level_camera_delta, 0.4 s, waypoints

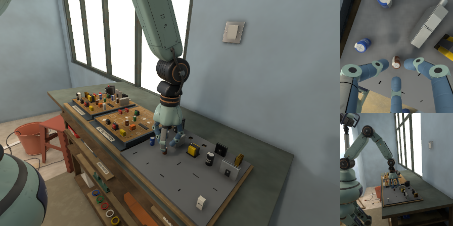R 16 332 463, 0 100 0, 75 0 -66, 30, tips 0 -23 146, 20 12 147, -20 12 147. Base. Camera 1197, 4 42 91, 100 -9 0

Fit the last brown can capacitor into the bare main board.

R501511501500500500496t500501500i498499500m503499499 B500500500
